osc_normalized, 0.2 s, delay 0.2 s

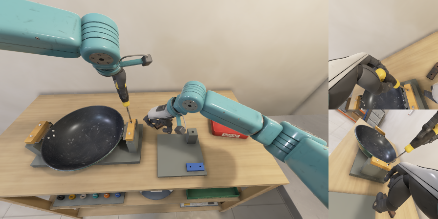R 458 2 142, 0 0 -100, 48 88 0, 23, tips 16 21 106, 17 73 108, 6 44 74. L 516 122 291, 0 0 -100, -94 -35 0, 22, tips 16 -26 124, 24 -64 126, 6 -63 125. Base. Head -3 46. Camera 144 -4 577, 70 -4 -72, -5 -100 0

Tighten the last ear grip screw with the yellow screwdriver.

[0.000, 0.000, 0.000, 0.000, 0.000, 0.000, 0.52, 0.000, 0.000, 0.000, 0.000, 0.000, 0.000, 0.000, 0.000, 0.000, -0.001, -0.009, 0.000, 0.002, -0.001, -0.582, 0.84, -0.004, 0.009, 0.011, 0.000, 0.000, 0.000, 0.000, 0.000, 0.000, 0.000, 0.000, 0.000, 0.000, 0.000]
